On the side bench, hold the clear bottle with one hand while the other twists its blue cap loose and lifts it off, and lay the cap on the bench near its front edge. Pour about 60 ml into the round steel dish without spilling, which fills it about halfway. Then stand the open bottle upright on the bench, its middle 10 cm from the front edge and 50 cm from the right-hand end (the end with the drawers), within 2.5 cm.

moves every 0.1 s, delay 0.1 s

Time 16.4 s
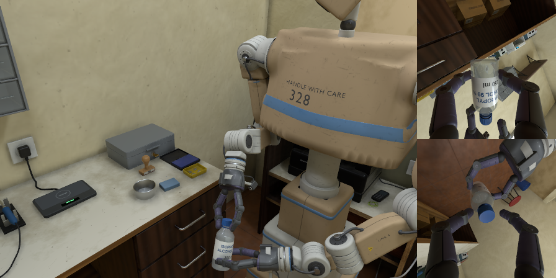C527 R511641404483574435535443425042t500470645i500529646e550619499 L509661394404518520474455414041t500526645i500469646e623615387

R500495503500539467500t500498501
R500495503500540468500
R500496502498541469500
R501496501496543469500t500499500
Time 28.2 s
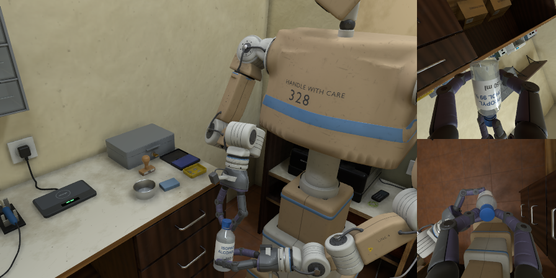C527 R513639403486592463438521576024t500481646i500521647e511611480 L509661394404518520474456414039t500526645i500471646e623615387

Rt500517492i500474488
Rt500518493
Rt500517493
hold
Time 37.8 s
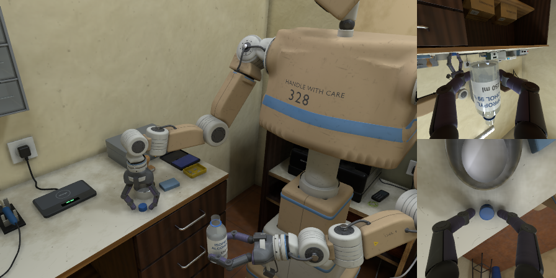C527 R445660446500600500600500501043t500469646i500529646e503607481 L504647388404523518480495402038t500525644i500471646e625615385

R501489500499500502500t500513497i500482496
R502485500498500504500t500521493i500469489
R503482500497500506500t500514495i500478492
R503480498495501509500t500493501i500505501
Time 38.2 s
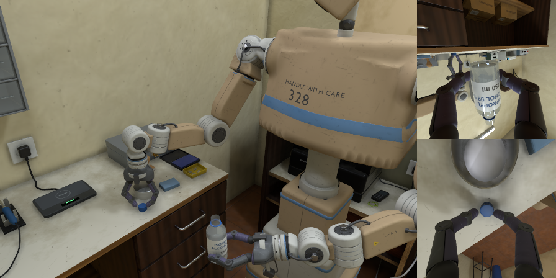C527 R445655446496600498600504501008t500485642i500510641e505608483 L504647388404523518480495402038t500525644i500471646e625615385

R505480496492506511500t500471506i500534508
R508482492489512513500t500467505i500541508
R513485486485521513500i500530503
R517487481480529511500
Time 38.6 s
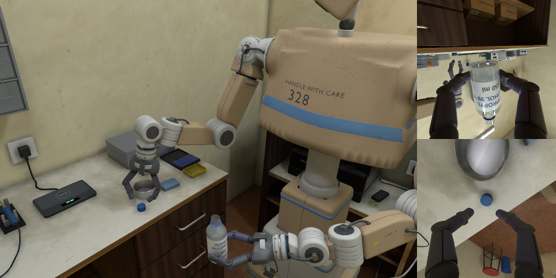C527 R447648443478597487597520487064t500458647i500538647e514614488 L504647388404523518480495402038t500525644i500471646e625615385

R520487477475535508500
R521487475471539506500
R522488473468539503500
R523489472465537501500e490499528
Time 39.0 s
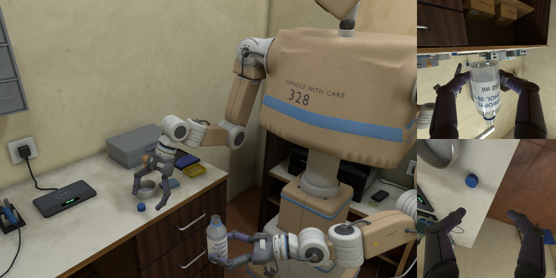C527 R454643433456585470574515434078t500452646i500547647e519617501 L504647388404523518480495402038t500525644i500471646e625615385

R523489472462535499500e489497515
R524489473460534497500e507502498
R525490475460530494500e532508488
R526491477461527490500e544509489
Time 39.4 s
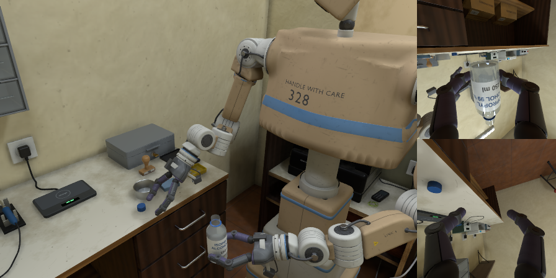C527 R463638420439565455532468411078t500452646i500547647e522618503 L504647388404523518480495402038t500525644i500471646e624615385

R526491480462523485500e541506495
R527493484464519480500e533503502
R528495487465515475500e527502508
R529495489467513470500
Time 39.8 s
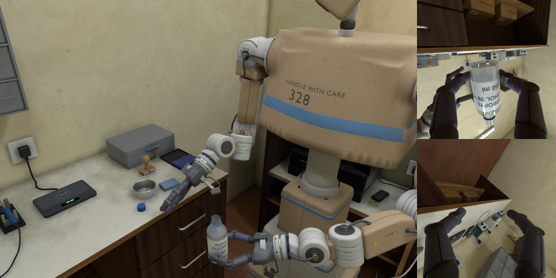C527 R474635412437553443491423437079t500452646i500547647e537620502 L504647388404523518480495402038t500525644i500471646e624615385

R530496491469511467500
R530496491471510464500
R530497492473510463500
R530497492475510462500
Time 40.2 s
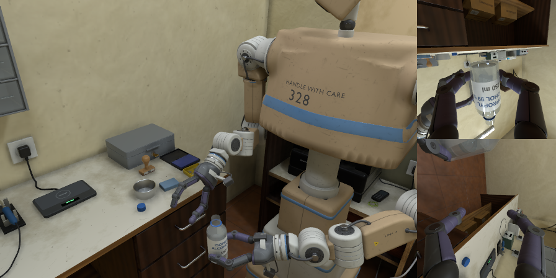C527 R486634408453553429443420478079t500452646i500547647e545619507 L504647388404523518480495402038t500525644i500471646e624615384

R530497491477510460500
R530497491479509459500
R528498492482508462500
R524498493486507466500
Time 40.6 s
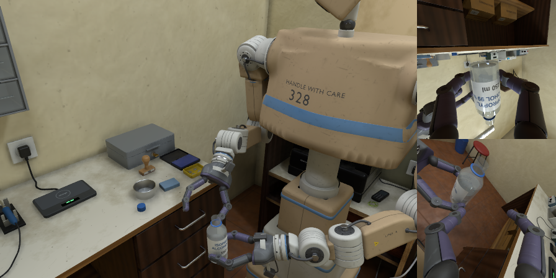C527 R499633404472550418407463510079t500452646i500547647e549619509 L504647388404523518480495402038t500525644i500471646e624615384

R518498494490505474500 Lt500464483
R512498496493503482500
R507499498496501490500
hold
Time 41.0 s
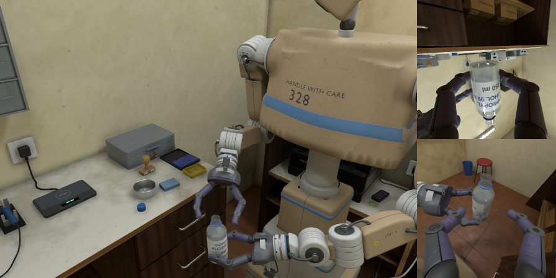C527 R506632401482547413402498519079t500452646i500547647e549619508 L504647388404523518480495402038t500526645i500471645e624615384

R501499500500500499500
hold
hold
R501500496t500505500i500495500
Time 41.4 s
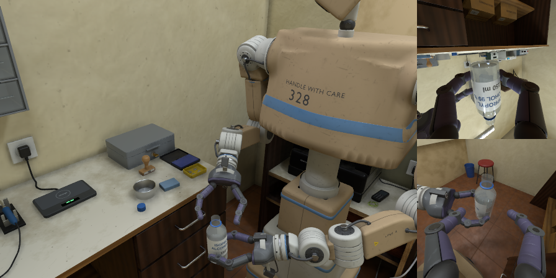C527 R506633401483547413402500519079t500452646i500547647e549619508 L504647388404523518480495402038t500526645i500472645e624615385

R500502491
R498505485501500501500i500495500
R497507480502500501500t500503500i500497500
R497508479502500501500t500506499i500489499
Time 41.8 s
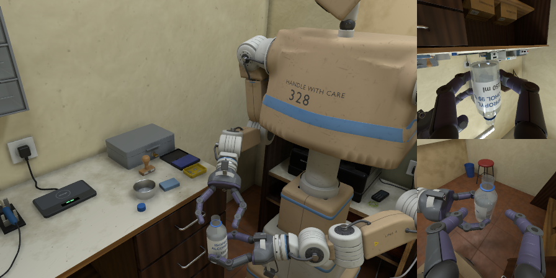C527 R506635396483548414402499519069t500457646i500543647e548619502 L504647388404523518480495402038t500526645i500472645e624615385

R498507482502500501500t500500499i500499500
R499505489t500499500
R499502494
R500501498i500502500
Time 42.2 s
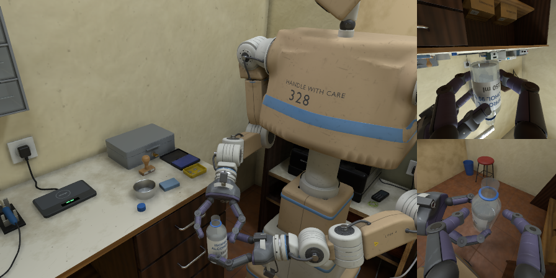C527 R505638389483549415402498519065t500458646i500540647e547619497 L504647388404523518480495402038t500526645i500472645e624615385

hold
hold
Rt500505500i500495500
hold
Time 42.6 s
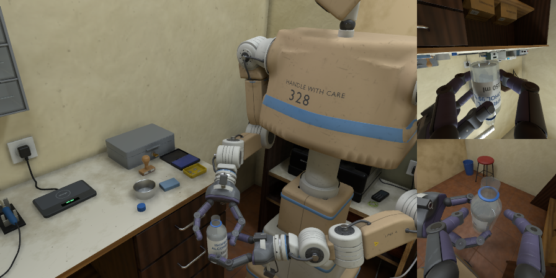C527 R504638389483549415402498519066t500458646i500541647e547619497 L504647388404523518480495402038t500526645i500472645e625615385

Rt500505500i500495500
Rt500505500i500495500
Rt500505500i500495500
Rt500505500i500495500
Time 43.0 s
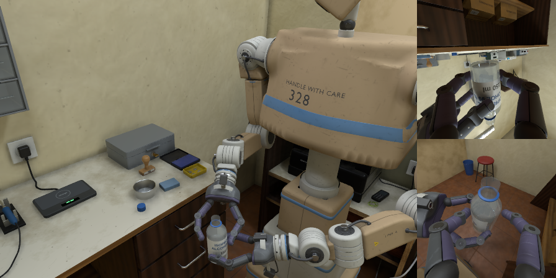C527 R504638389483549415402498519054t500465646i500535647e547619497 L504647388404523518480495402038t500526645i500472645e624615385

Rt500501500i500495500
Rt500499500i500495500
Ri500495500
Ri500499500
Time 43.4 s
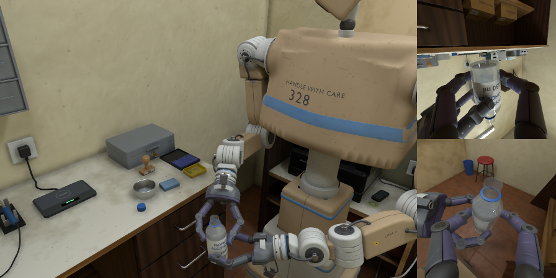C527 R504638389483549415402498519048t500465646i500530647e547619497 L504647388404523518480495402038t500526645i500472645e624615385

Rt500512497i500486496
R501498500t500524493i500471489
Rt500531489i500461482
Rt500529490
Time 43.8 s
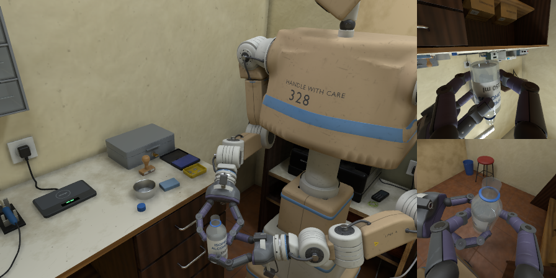C527 R504638389483549415402498519043t500468645i500528646e547619497 L504647388404523518480495402038t500526645i500472645e624615385

Rt500529490i500460482
hold
hold
Lt500480493i500533487
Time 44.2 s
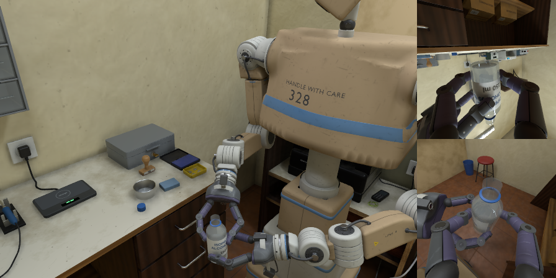C527 R504638389483549415402498519042t500469645i500528646e547619497 L504647388404523518480495402038t500526645i500472645e624615385

Lt500499500i500501500
Lt500502500i500498500
Lt500504500i500497500
Lt500511500i500491500
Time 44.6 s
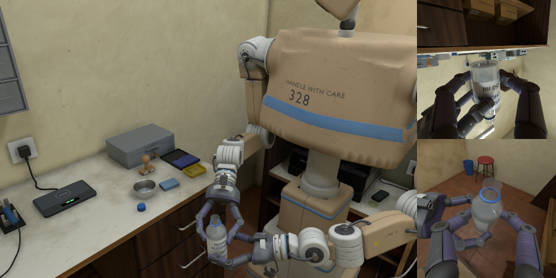C527 R504638389483549415402498519042t500469645i500528646e547619497 L504647388404523518480495402043t500528645i500468646e625615384

Lt500522500i500481500
Lt500517501i500484501
Li500491500
hold
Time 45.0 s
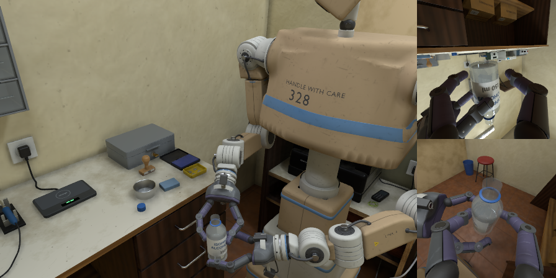C527 R504638389483549415402498519042t500469645i500528646e547619497 L504647388404523518480495402079t500548646i500452647e625615384

hold
hold
hold
R500499501 L502498500
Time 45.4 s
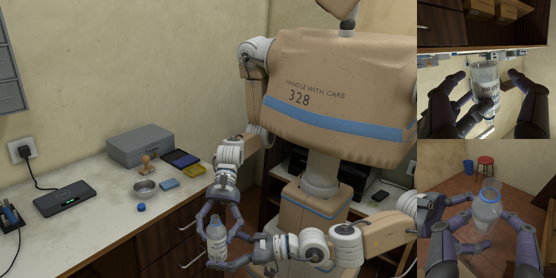C527 R504638389483549415402498519042t500469645i500528646e547619497 L504647388404523518480495402080t500549646i500452646e625615385

R499498501 L504498500
R495497502 L509497499
R489496503 L515495498
R482495508 L523493496
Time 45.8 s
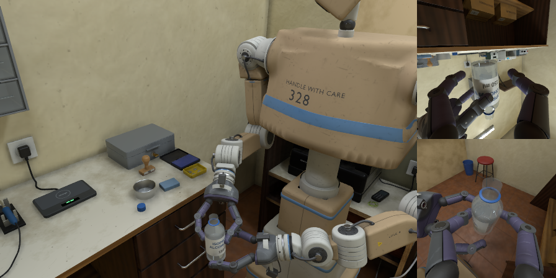C527 R502637389483549415402498519042t500469645i500528646e545619497 L508646387404523518480495402080t500549646i500452646e628616384

R475494514500501500500 L529492495
R469491521500501501500 L532491495
R466489528500501502500 L534491494
R464487535500501502500 L531491495
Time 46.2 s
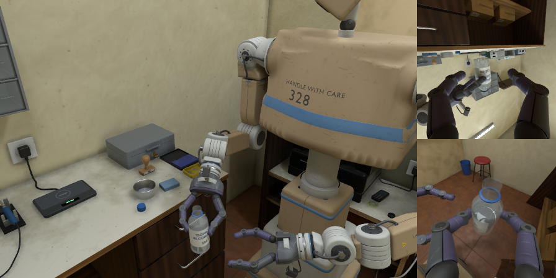C527 R490635397481549415402496520042t500469645i500528646e536620500 L520643384405524518480495402080t500549646i500452646e642616382

R462486541501502502500 L528492495
R462486543501502502500 L520494497
R462485544501502502500 L514496498
R463486544501501503500 L508497499
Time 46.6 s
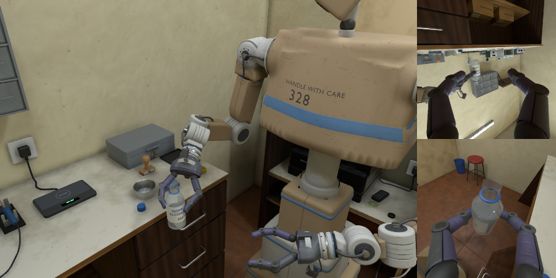C527 R473629415477549416403493523042t500469645i500528646e522618511 L529641383404523518480495402080t500549646i500452646e651614381

R464488545502501504500 L504498500
R467491545503501505500
R468494546504501506500
R470498546505501507500
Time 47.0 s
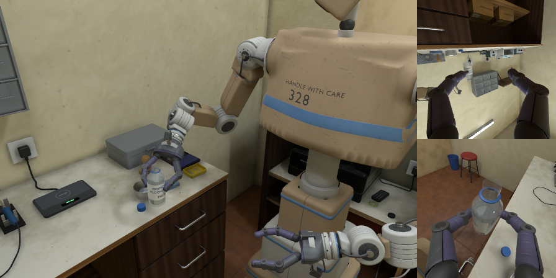C527 R458626434472551418404486523042t500469645i500528646e513612525 L530641383404523518480495402080t500549646i500452646e652614381

R472500545506501508500
R473501546507501509500
R473502547508500510500
R474502546508500509500
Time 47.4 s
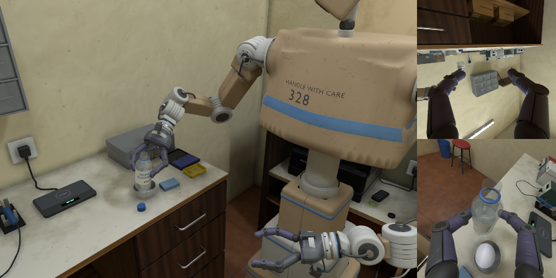C527 R445627454465554424407471522042t500469645i500528646e511606536 L530641383404523518480495402080t500549646i500452646e652614381

R474502545508501508500
R474502544508501509500
R477502539508500509500
R481503534509500510500
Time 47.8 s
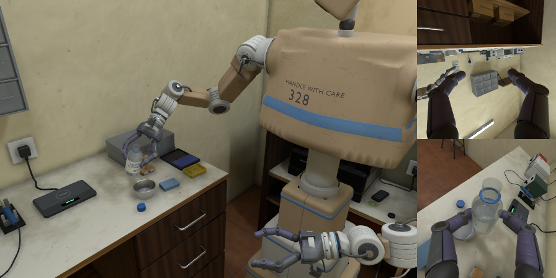C527 R434629472458558430411458518042t500469645i500528646e510600544 L530641383404523518480495402080t500549646i500452646e651614381

R485504526509500511500
R491506517510501512500
R495507510511501513500
R498508504511500513500
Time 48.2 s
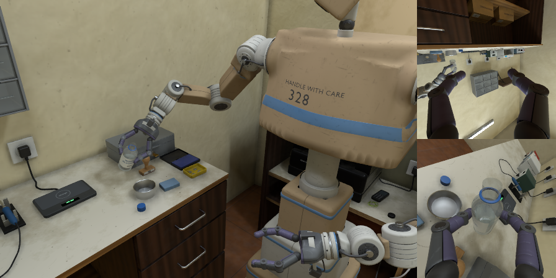C527 R429632480448559438420441511042t500469645i500528646e513600546 L530641383404523518480495402080t500549646i500452646e652614381

R499508502511500513500
R500508501511501513500
R501509501511501513500
R501509500510500512500
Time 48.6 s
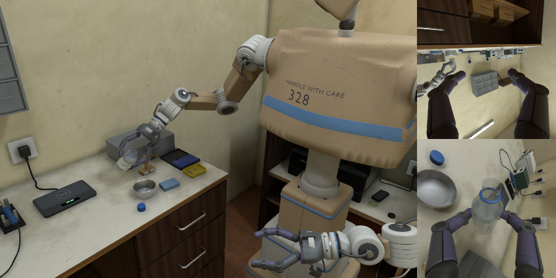C527 R427636481437557448433426500042t500469645i500528646e520605544 L530641383404523518480495402080t500549646i500452646e651614381

R501509500510500512500
R501509500510500512500
R502509500510500512500
R502508500509500510500
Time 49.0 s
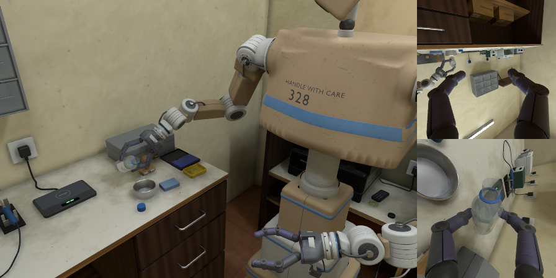C527 R427641481428553456446417489042t500469645i500528646e527609540 L530641383404523518480495402080t500549646i500452646e651614381

R502507500508500509500
R502505500506500507500
R502503500504501505500
hold
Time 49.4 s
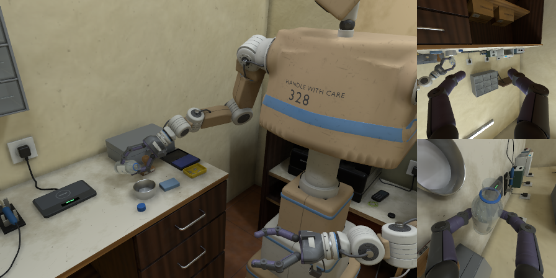C527 R427644481422549460455413481042t500469645i500528646e532611537 L530641383404523518480495402080t500549646i500452646e651614381

hold
hold
hold
hold
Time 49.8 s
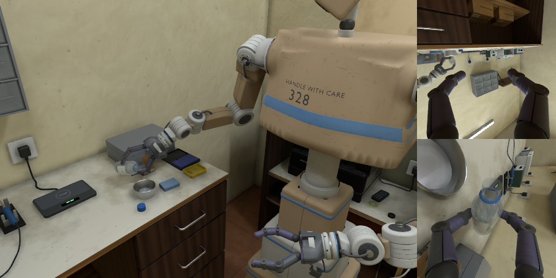C527 R427644481422549461455413481042t500469645i500528646e532611537 L530641383404523518480495402080t500549646i500452646e651614381

hold
R501498499
hold
hold
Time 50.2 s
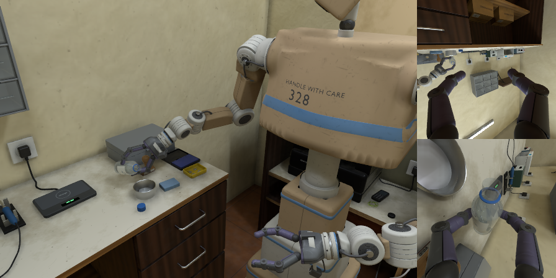C527 R427644481422549461455413481042t500469645i500528646e532611536 L530641383404523518480495402080t500549646i500452646e651614381

hold
hold
hold
hold
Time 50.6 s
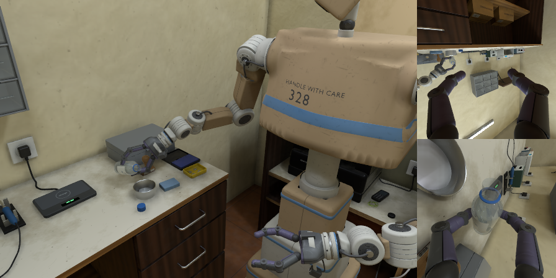C527 R427644481422549461455413481042t500469645i500528646e532611536 L530641383404523518480495402080t500549646i500452646e651614381

hold
hold
R502500501501500502500
R502502501503500503500
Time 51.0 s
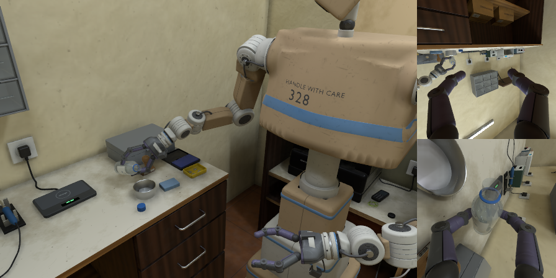C527 R427644481421548461456412481042t500469645i500528646e533612536 L530641383404523518480495402080t500549646i500452646e651614381

R502506500504500505500
R502508499505499506500
R502508500506500507500
R502506500507500507500
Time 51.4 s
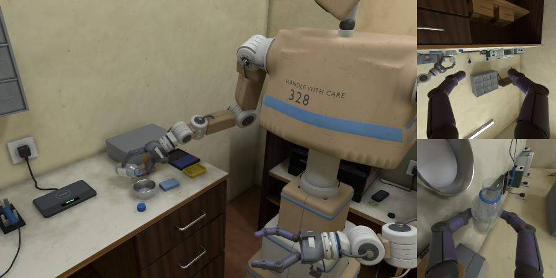C527 R427648481418545464463411474042t500469645i500528646e535613534 L530641383404523518480495402080t500549646i500452646e651614381

R501502500506500506500
R502500500504500505500
R502498500503500504500
hold
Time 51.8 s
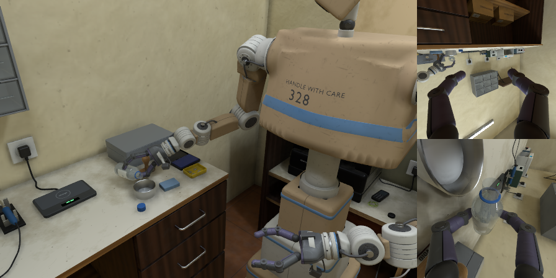C527 R427649481415541467470410468042t500469645i500528646e537614532 L530641383404523518480495402080t500549646i500452646e651614381

R501497500501500502500
R501497500501500502500
R501498499501500502500
R501498500501500502500
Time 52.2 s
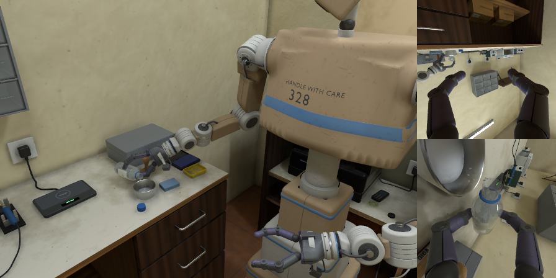C527 R428648481414539467472410467042t500469645i500528646e538614531 L530641383404523518480495402080t500549646i500452646e651614381

R501497500501500502500
R501497500502500502500
R501497500
R501497500501500501500
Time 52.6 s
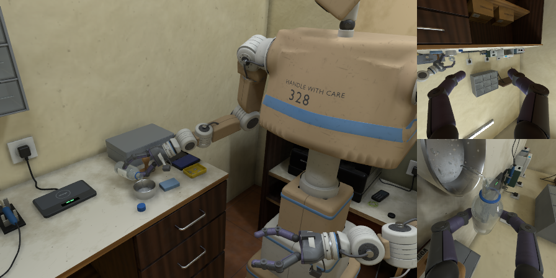C527 R427648481413538468474410465042t500469645i500528646e538614531 L530641383404523518480495402080t500549646i500452646e651614381

R501497500501501502500
R502498500501500502500
R502498500502500502500
R501498500502500502500
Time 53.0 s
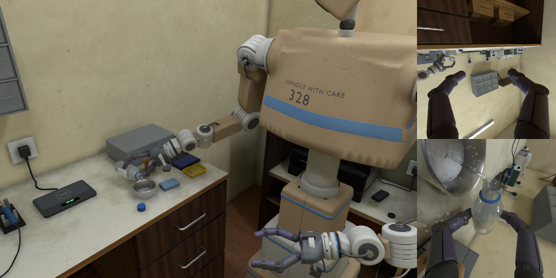C527 R428648481412536469476410463042t500469645i500528646e539615530 L530641383404523518480495402080t500549646i500452646e651614381

R501497500502500502500
R502497500502500503500
R502497500502500503500
R501497500502500503500
